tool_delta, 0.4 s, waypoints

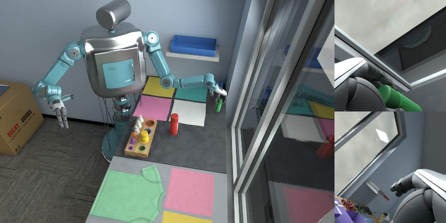R -464 810 770, 33 67 -67, 30 -74 -60, 96, tips 15 -12 123, 21 106 124, 4 106 125. L 397 1081 1275, 0 100 0, -98 0 -19, 27, tips 15 -25 124, 21 -67 125, 4 -67 125. Base. Camera 1193, 1 68 73, 100 -2 0

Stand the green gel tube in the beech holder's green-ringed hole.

R500500500t500500500i500500500 L605602483500500546486t501486497i499509497m500505498 B500500500
